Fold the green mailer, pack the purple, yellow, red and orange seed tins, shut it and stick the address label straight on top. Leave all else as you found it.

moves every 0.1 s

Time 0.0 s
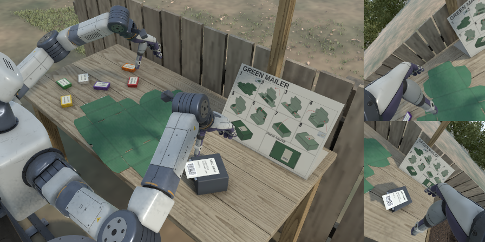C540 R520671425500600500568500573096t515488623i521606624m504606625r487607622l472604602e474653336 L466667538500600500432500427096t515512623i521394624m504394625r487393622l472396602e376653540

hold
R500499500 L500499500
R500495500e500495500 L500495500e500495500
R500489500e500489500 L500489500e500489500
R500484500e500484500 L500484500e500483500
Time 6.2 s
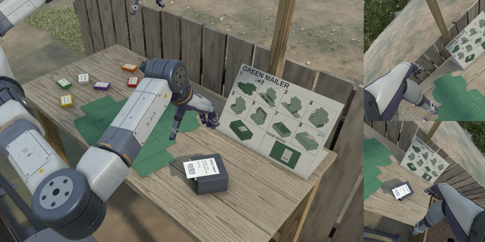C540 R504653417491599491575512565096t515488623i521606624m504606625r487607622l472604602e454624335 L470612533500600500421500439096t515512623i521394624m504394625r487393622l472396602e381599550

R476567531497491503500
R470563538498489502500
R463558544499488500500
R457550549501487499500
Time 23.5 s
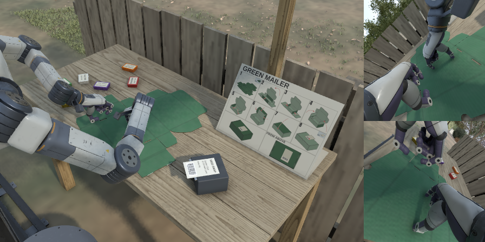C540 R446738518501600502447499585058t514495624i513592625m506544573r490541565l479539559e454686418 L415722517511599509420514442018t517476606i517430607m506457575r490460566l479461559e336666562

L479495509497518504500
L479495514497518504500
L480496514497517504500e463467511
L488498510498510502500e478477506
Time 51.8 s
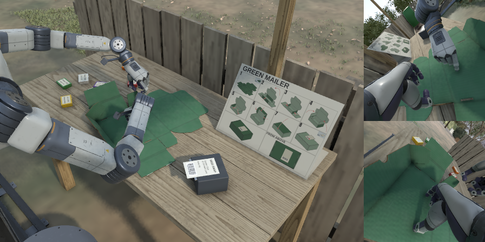C540 R446738518501600502447499585059t513494623i512593624m506544573r490541565l479539559e454686418 L451717554506600495423508563018t517477606i517430607m506457575r490460566l479461559e353655564

hold
R500506494t502518502i503487502l500500499 Lt498511504i498488505
R501485494t503534500i505471499m500500498r500500498l500500498 Lt499515513i498480517
R501464498t505548493i507453493m500500497r500500497 Lt499521517i499481517
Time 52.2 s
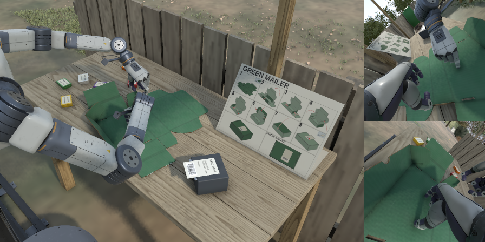C540 R446737516501600500446501584048t514504625i513590626m506544573r490541564l478539558e455685417 L451718554506600495423508563026t516481609i516424611m506457575r490460566l479461559e353656564

R500450498501501500500t504543488i505460486m500500497l501501498 L498499498t502515513
R496458488503506500500t503527491i503478489m500500497r500500497l501501498 L489496487501502501500t500509506i500495503
R497473484504509501500t499467502i497530495m500500504r500500504l501499503 L485496483502504502500t499503501
R499491489t500472495i499521490l500499504 Lt499501500i500498500
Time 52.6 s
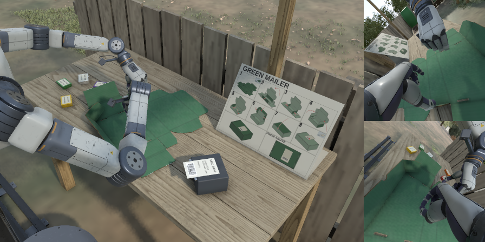C540 R445719513500600503453497588000t517539620i518555617m506544569r490540562l479540556e459683411 L448716551505600496425506566053t516500624i515406626m506457575r490460566l479461559e350654565

Rt499476487i499516491m500500505 L499501498t499501500
R501502501500500500500t499494486i500502494
R500502501t500505491i500499498
Rt499505500i501493497m500500499r500500499l500500499
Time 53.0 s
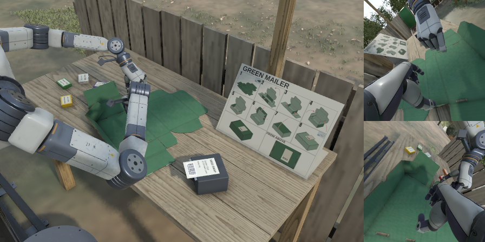C540 R446718512500600504454496589026t516517607i517571608m506544574r490541566l478539560e459683409 L447716550504600496425506566054t515501624i515406626m506457575r490460566l479461559e350654565

R500499499t500499500i500499500m500499500r500499500l501500500
R500499500t500503499m500499500 L500500500
R499495500501501500500t501510495i501495498m500500499r500500499l501500499 L498499498
R498490499503503499500t501504499i500501500m500501500r500501500l500499500 L494497493500501500500
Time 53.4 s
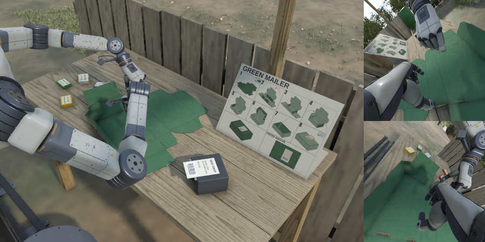C540 R446717512500600505454496589019t516522606i517568607m506543574r490540566l479539559e459683409 L447716550504600496425506566054t515501624i515406626m506457575r490460566l479461559e349654565

R497490490505508499500t500499500l500500501 L487496485501503501500
R495497479506513500500t500497502i499505502m500500501r500500501l500500501 L481495478502504502500
R495503472507515501500 L479497474503505502500
R495504470507516501500t500501500 L479501472502506502500
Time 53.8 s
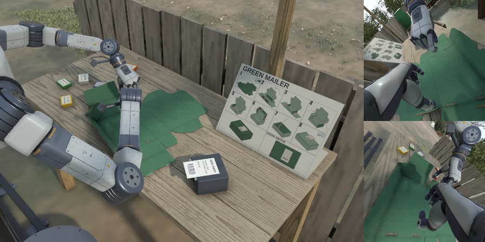C540 R444715505502599513469488594019t517523607i517570608m506544574r490540566l479539560e457686397 L440714542502600499429502570054t515501624i515406626m506457575r490460566l479461559e344652567

R495505471507516501500 L482509473501505502500
R495505472507516501500 L485517475501504502500
R495506472507515501500 L490522479500504501500
R494506471507515501500 L493525482500503500500
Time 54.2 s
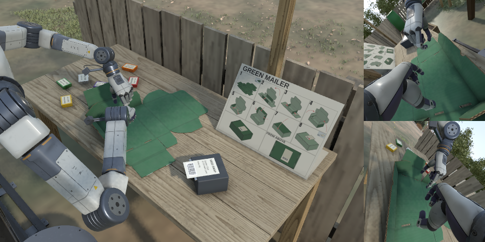C540 R442716495504598522490479597019t517524607i517570608m506543574r490540566l479539560e448690378 L434719532500600500433500575054t515501624i515406626m506457575r490460566l479461559e342654567

R495506472507516501500 L495526488500502500500
R495505472507516501500 L497526493
R494505472507516501500 L499525498
R494506472507516501500 L500524499
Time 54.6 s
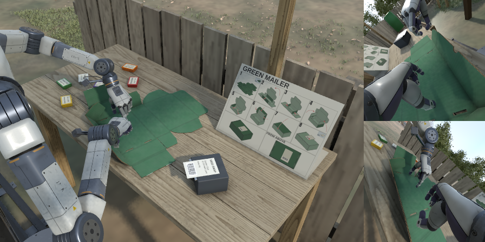C540 R440719481509594531515467593019t517524607i517570608m506543574r490540566l479539560e432693362 L432731528500600500435500576054t515501624i515406626m506457575r490460566l479461559e343659565

R495506472507516501500 L500516500
R495505472507515500500 L499507500
R496504479505511500500
R498502491501505500500
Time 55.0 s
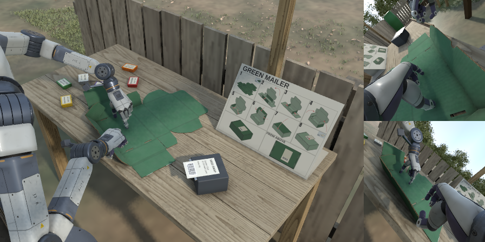C540 R438720470515591538534459584019t517524607i517570608m506543574r490540566l479539560e411692350 L432735528500600500435500576054t515501624i515406626m506457575r490460566l479461559e343661564

hold
R501501501
hold
hold
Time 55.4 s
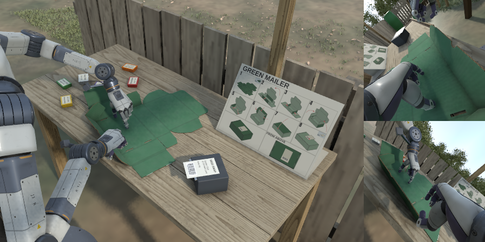C540 R438721470516591537535459584019t517524607i517570608m506543574r490540566l479539560e410693350 L432735528500600500435500576054t515501624i515406626m506457575r490460566l479461559e343661564

hold
L499499499
R500501500 L498498498
L498498498
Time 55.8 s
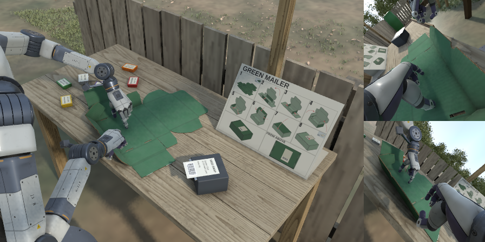C540 R438721470516591537535459584019t517524607i517570608m506543574r490540566l479539560e410693350 L431735527500600500435500576054t515501624i515406626m506457575r490460566l479461559e343661564

hold
hold
hold
hold
L500503500
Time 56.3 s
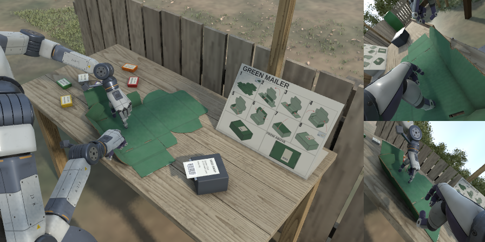C540 R437721470516591537535459584019t517524607i517570608m506543574r490540566l479539560e410693350 L431735527500600500435500576054t515501624i515406626m506457575r490460566l479461559e342661564

L500506500
L500508500
L500508500
L500507500
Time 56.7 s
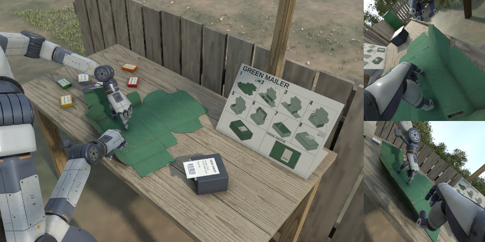C540 R437721470516591537535459584019t517524607i517570608m506543574r490540566l479539560e410693350 L431737527500600500435500576054t515501624i515406626m506457575r490460566l479461559e343662563

L500506500
hold
hold
Li499499500
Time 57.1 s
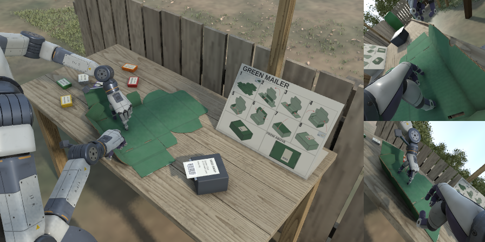C540 R437721470516591537535459584019t517524607i517570608m506543574r490540566l479539560e410693350 L431737527501600500435500576055t515501624i515406626m506457575r490460566l479461559e343663563

L499508500
L499511500
L499514500
L499517501t500498500i499498499
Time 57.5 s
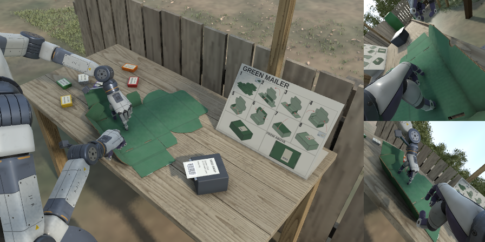C540 R437720470516591538535459584019t517524607i517570608m506543574r490540566l479539560e410693350 L432737527501600500435501576055t515503624i515408626m506457575r490460566l479461559e343663563

L499520501i499497499
L498521502i499496499
L498522502t500495501
Li499495499
Lt499494501
Li498494499
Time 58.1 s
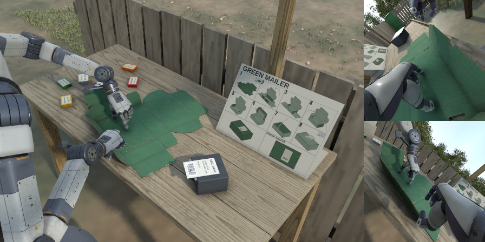C540 R437720469516591538535459584019t517524607i517570608m506543574r490540566l479539560e410693350 L432738527501600500435501576056t515504624i516408625m506457575r490460566l479461559e343663563

Lt499493502i498493500
R504511503 L497523502
R506526504 Lt499492501
R509530507500498501500 Lt499494501
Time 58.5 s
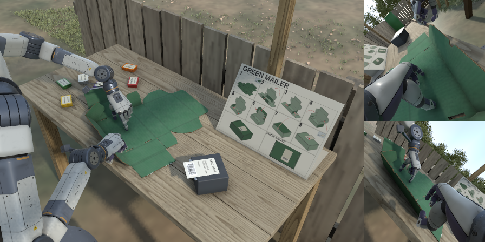C540 R437727470516591538535459584019t517524607i517570608m506543574r490540566l479539560e409693350 L432737527501600500435501576055t515502625i515408626m506457575r490460566l479461559e343663563

R512526509500497501500 Lt500493501i500502500m500500499r500500499
R519514513500494501500 Lt500487501i500511500m500500497r500500497l500499498
R524501517500491500500 Lt501480501i501518500l501500497
R524492522500488500500 Lt500480501i500516500m500500497r500500497l501500497
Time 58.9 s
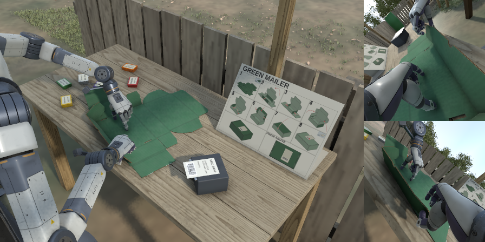C540 R444730475512591540526459587019t517523607i517570608m506543574r490540566l479539560e421692353 L432737527502600500435501576056t516504624i516410626m506457572r490460564l479461557e343663563

R518489526500486501500 Lt500482501i500512501m500500497r500500497l501500498
R510489529499484501500 Lt500487501i500507501m500500497r500500497l500500498
R503491530499483501500 Lt500490501i500503501m500500497r500500497l500500498
R496493531500482500500 Lt500493500i500501500m500500497r500500497l500500498
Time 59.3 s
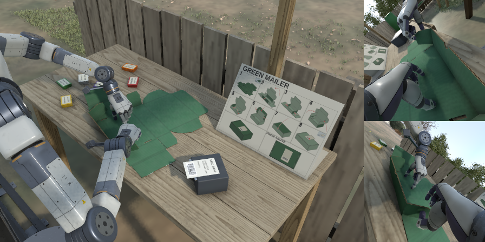C540 R447726486502591541505459591019t517523607i517570608m506543574r490540566l479539560e445685362 L432737526502600500435501576053t516501624i516410626m506457568r491460561l479461555e344663563

R490496530500482500500 Lt499495500i499500500m500500497r499499498l500499499
R484499527500482501500 Lt499496501i499499500m500499499r499498500
R480502523500483501500 L496524503m500500501l500499501
R478506518500484501500 Lt499497501i499498500m500500503r500499502l500500502
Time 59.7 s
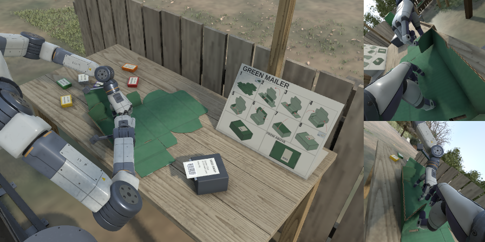C540 R438725496492591540481459589019t516523607i517570608m506543574r490540566l479539560e460677375 L432737526501600500435501576053t516501624i516410626m506456567r490459560l479460554e344663563

R476510514499486501500 Lm500500503r500500502
R475512509499490501500t501500499 Lt499498500m500500503r500500502l500501502
R476513504500495501500 Lr500500502
R495505498500502501500 Li499497500m500500502l501501502
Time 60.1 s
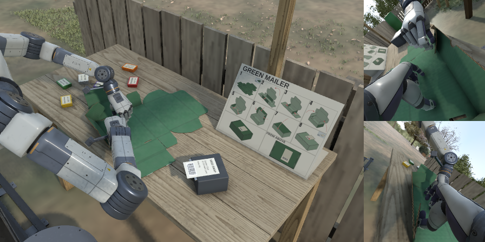C540 R428729498487591539470459586019t517523606i517570608m506543574r490540566l479539560e463676383 L432737526501600500435501576053t516501624i516410626m506456570r490459562l478460556e344663563

R521492494500509500500 Lr500500502
R536482492499512500500
R537478490499512501500t500500501 Lm500500501
R531472487500508501500
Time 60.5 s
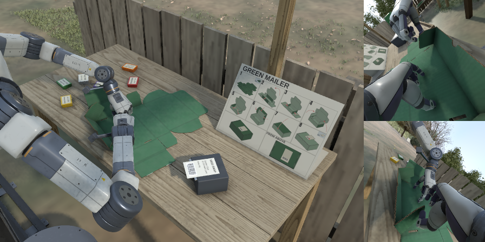C540 R440721493493591540485459590019t517523606i517570608m506543574r490540566l479539560e461676374 L432737526502600500435501576053t516501624i516410626m506456572r490459564l479461558e344663563

R523466483500504500500
R515474488 Ll500500501
R507490496
hold
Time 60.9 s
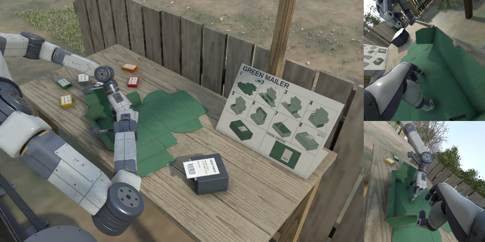C540 R444712488494591541486459590019t517523607i517570608m506543574r490540566l479539560e463669367 L432737526502600500435501576053t516501624i516410626m506456572r490459564l479461559e344663563

hold
R503502503
hold
R504502503
R505503504
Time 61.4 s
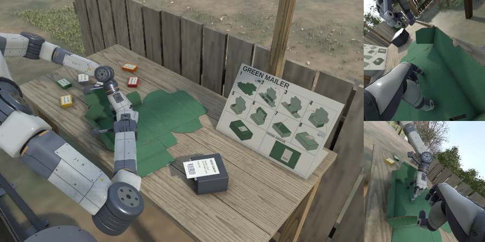C540 R444712488494591541486459590019t517523607i517570608m506543574r490540566l479539560e463669367 L432737526502600500435501576053t516501624i516410626m506456572r490459564l479461559e344663563

R506503505
R505503505
hold
hold
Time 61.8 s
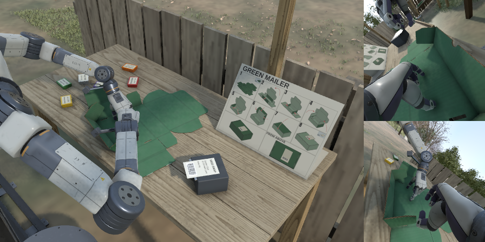C540 R445712489494591541486459590019t517523607i517570608m506543574r490540566l479539560e463668368 L432737526502600500435501576053t516501624i516410626m506456572r490459564l479461559e344663563

R506503501499499500500
R521508492494496499500
R539513481489493498500
R549515476486492497500
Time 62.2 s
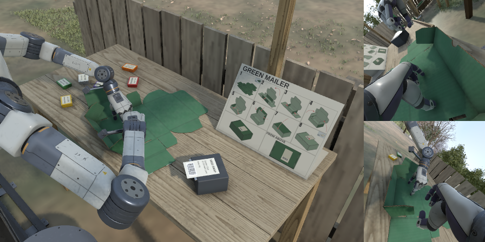C540 R453715484494594533481466592019t517523607i517571608m506543574r490540566l479539560e468660367 L432737526502600500435501576053t516501624i516410626m506456572r490459564l479461559e344663563

R549516475486491497500
R545518476487491498500
R541521478489492498500
R533528481492495498500
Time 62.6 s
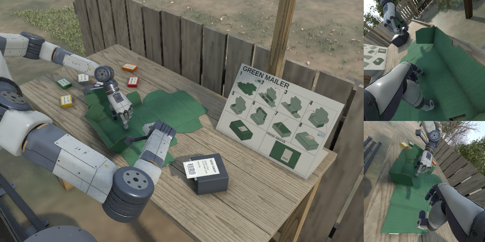C540 R471722472495599515468484594019t517523607i517571608m506543574r490540566l479539560e470655367 L432737526502600500435501576053t516501624i516410626m506456572r490459564l479461559e344663563

R524535485495497499500
R515539489
R509538493
R505533499500500500500
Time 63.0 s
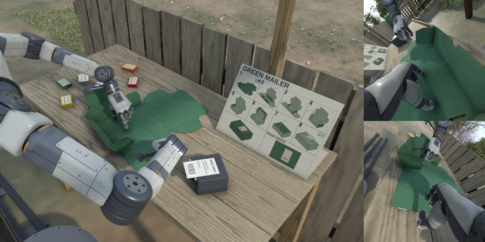C540 R478736465495599511466488593019t517523607i517571608m506543574r490540566l479539560e468660368 L432737526502600500435501576053t516501624i516410626m506456572r490459564l479461559e344663563

R501525504
R499515507
R499506508
R498504507
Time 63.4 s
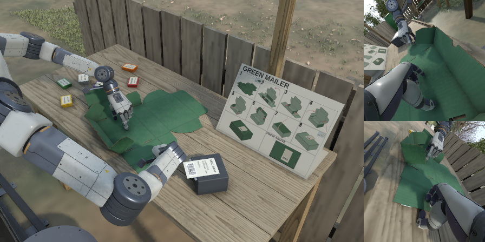C540 R477742466496599511466488593019t517524606i517571608m506543574r490540566l479539560e467664370 L432737526502600500435501576053t516501624i516410626m506456572r490459564l479461559e344663563

R498504508
R498504508
R497503509
R497501508
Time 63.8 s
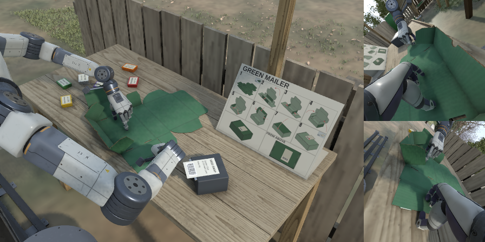C540 R476742468496599511466489593021t516522607i517571608m506543574r490540566l479539560e468664371 L432737526502600500435501576053t516501624i515410626m506456572r490459564l479461559e343663563

R498498508
R498495508t501503499
R498492508t501504498
R497490509t501505497
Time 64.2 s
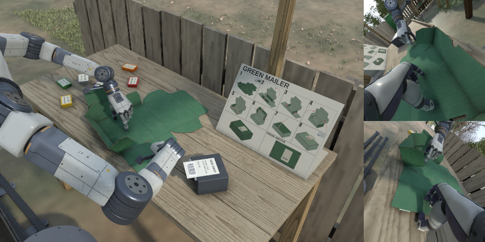C540 R476740468496599511465489593023t516519609i517571608m506543574r490540566l479539560e468663371 L432737526502600500435501576053t516502624i516410626m506456572r490459564l479461559e343663563

R496488510t502506497
R495486512t502507496
R494485514t502508496e505492503
R491485517t502509496e506492505
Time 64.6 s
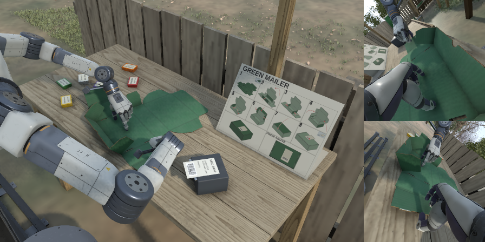C540 R475733470496599511465489593023t516519607i517571608m506543574r490540566l479539560e469660370 L432737526502600500435501576053t516502624i516410626m506456572r490459564l479461559e343663563

R490486519t502510496
R492493516
Rt502509497
hold
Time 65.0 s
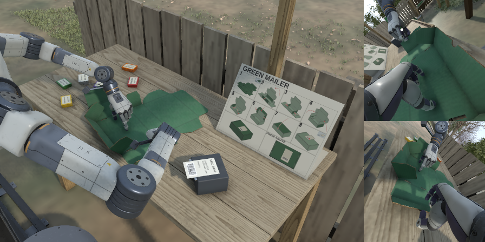C540 R472728473496599511465488593018t517524603i517571608m506543574r490540566l479539560e471658372 L432737526502600500435501576053t515501624i515410626m506456572r490459564l479461559e343663563

Rt501506499
R500506505
R500505506t500503502
R497500510501500501500t500501503
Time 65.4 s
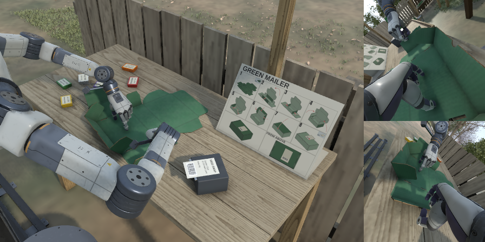C540 R472728474496599511465488593014t518528601i517571608m506543574r490540566l479539560e471658372 L432737526502600500435501576053t515501624i515410626m506456572r490459564l479461559e343663563

R495495513502500502500t500500505
R504501499507500504500t500499505
R517511481512500505500t499498505
R522526475513500505500t499498504
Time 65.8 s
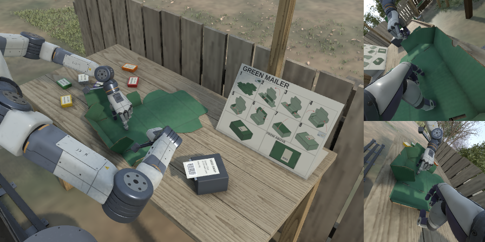C540 R472727474493598518466480592016t517526606i517571608m506543574r490540566l479539560e468660367 L432737527502600500435501576053t516501624i516409626m506456572r490459564l479461559e344663563

R517534482512500505500t500498501
R504529500507500503500t500498499
R493517516
R490495522
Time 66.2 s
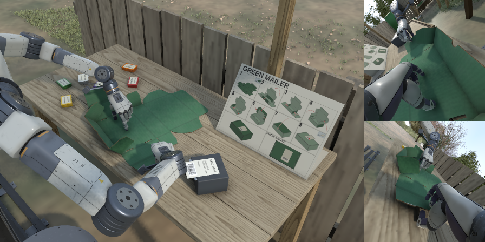C540 R475737470488594532467466588018t517524607i517571608m506543574r490540566l479539560e463669367 L432737526502600500435501576053t516501624i516410626m506456572r490459564l479461559e343663563

R490477520t500499499e510487503
R492467518e512481500
R491465519e511482502
R488467522e510485505
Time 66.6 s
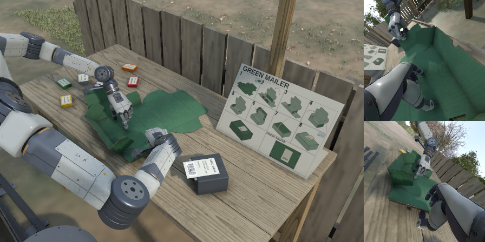C540 R470725477488594532467466588020t517523607i517571608m506543574r490540566l479539560e467663368 L432737527502600500435501576053t516501624i516410626m506456572r490459564l479461559e343663563

R486471525e510488510
R484475528e510491515
R482479531e510494520
R481485533e510496524
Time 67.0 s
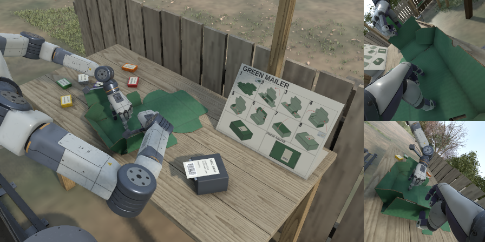C540 R462713488488594532467466588020t517523607i517571608m506543574r490540566l479539560e471658374 L432737526502600500435501576053t516501624i516410626m506456572r490459564l479461559e344663563

R480490534t500501500
R481495533
R485499527
R501499505t500502499
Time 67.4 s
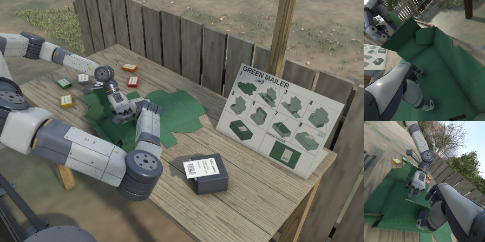C540 R453709500488594532467466588020t517523607i517571608m506543574r490540566l479539560e474659385 L432737527502600500435501576053t516501624i516410626m506456572r490459564l479461559e344663563

R519497481
R529497467
R532497464
R534501470498500500500e495490473
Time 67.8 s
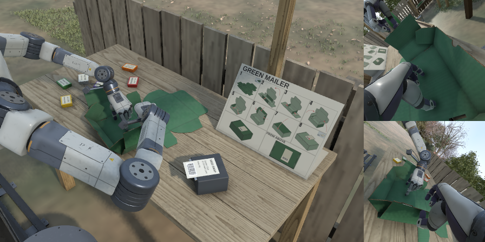C540 R462707488488594532467466588018t517524606i517571608m506543574r490540566l479539560e472656373 L432737526502600500435501576053t516501624i516410626m506456572r490459564l479461559e343663563

R538505477496500499500t500500501e498491485
R542510486494500498500t500499501e501495498
R543514493492500498500e504498508
R530510499494500499500
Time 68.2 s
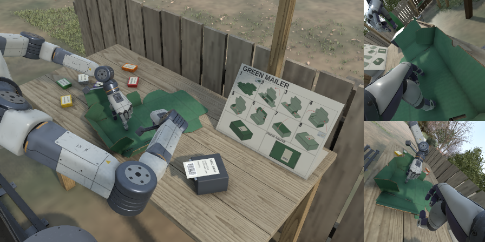C540 R478710479491596525466473590018t517524607i517571608m506543574r490540566l479539560e473653371 L432737526502600500435501576053t516501624i516410626m506456572r490459564l479461559e344663563

hold
R504503502 L496525503
R502503503499500500500
hold
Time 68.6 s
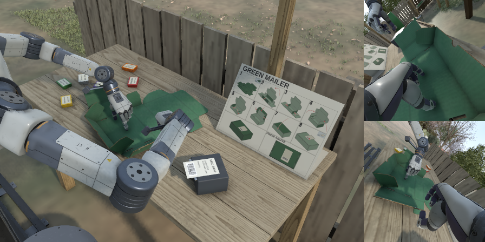C540 R481710479491597523466476591019t517524607i517571608m506543574r490540566l479539560e473653372 L432737527502600500435501576053t516501624i516410626m506456572r490459564l479461559e344663563

hold
hold
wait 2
R503504503
hold
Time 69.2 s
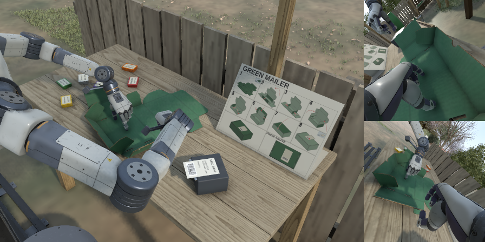C540 R481711479491597523466476591019t517524607i517571608m506543574r490540566l479539560e473653372 L432737526502600500435501576053t516501624i516410626m506456572r490459564l479461559e344663563

hold
hold
R516515514499500500500
R530527526498500500500
R534534531497500499500
